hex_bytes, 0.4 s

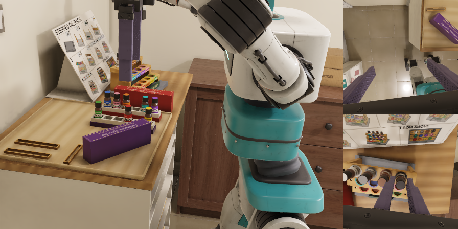R -130 475 1714, 0 100 0, 36 0 93, 29. L -70 263 830, 0 100 0, 4 0 100, 128. Base. Camera 631, 2 41 91, 100 -6 0

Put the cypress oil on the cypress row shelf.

7F47FA727800800800AF8800800800800800800000800800800
